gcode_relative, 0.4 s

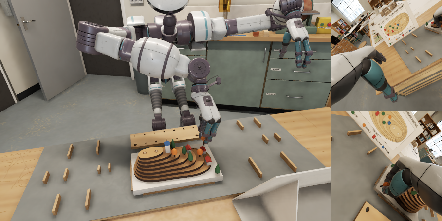R 835 8 857, 3 -19 -98, 99 15 0, 5, tips 22 39 153, 24 74 155, 9 56 79. L 605 474 1041, 0 0 -100, -100 0 0, 119, tips 21 14 152, 30 -130 154, 6 -130 154. Base. Camera 1500 -213 1393, -85 10 -51, 15 99 -6

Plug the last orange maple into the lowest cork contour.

T1 G91 G1 X-0.2 Y0.5 Z-9.4 A0.0 B0.0 C0.0 S0.0
